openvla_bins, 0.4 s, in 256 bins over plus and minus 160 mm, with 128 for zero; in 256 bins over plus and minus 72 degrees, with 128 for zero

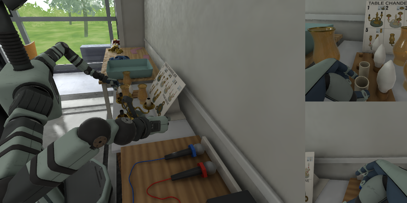R 20 67 552, 0 2 100, 100 0 0, 47, tips 12 -1 104, 12 79 105, 5 37 62, -9 34 55. L -289 -108 1223, 50 86 -11, -75 36 -55, 13, tips 13 -20 104, 12 -55 105, 6 -37 59, -8 -34 53. Base. Camera 648, 1 -83 -55

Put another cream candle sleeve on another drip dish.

128 128 128 128 128 128 147 128 128 128 128 128 128 128 128 128 128 128 128 128 106 113 128 128 128 0 128 128 128 128 128 128 128 128 125 128 128 126 128 128 128
